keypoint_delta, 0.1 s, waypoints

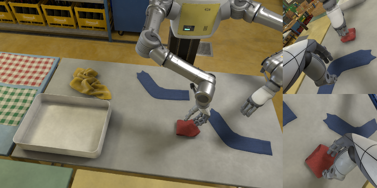R 270 966 591, -50 85 -14, 84 52 16, 50, tips 13 18 134, 25 84 135, 7 84 135, -11 84 132. L 547 890 610, -1 100 1, 81 0 59, 44, tips 14 -21 134, 25 -81 135, 7 -81 135, -11 -81 131. Base. Camera 1065, 1 79 62, 100 -1 0

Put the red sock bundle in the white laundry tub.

R447483490549543522556508514t500500499i500500500m500500500 L500501500504499503498499496t500500500i501499500m500500500 B500499500
